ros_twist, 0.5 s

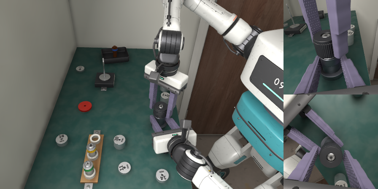R 397 -180 877, 0 0 -100, 54 -84 0, 59. L 397 -181 829, -9 -93 -34, -100 10 0, 42. Base. Camera 657 290 1428, -27 -69 -67, -94 33 4

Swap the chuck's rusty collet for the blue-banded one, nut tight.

right_twist: {linear: {x: 0.001, y: -0.001, z: 0.000}, angular: {x: 0.00, y: 0.00, z: -0.32}}
right_gripper: {position: 0.039}
left_twist: {linear: {x: 0.000, y: 0.000, z: 0.000}, angular: {x: 0.00, y: 0.00, z: 0.00}}
left_gripper: {position: 0.031}
cmd_vel: {linear: {x: 0.000, y: 0.000}, angular: {z: 0.000}}
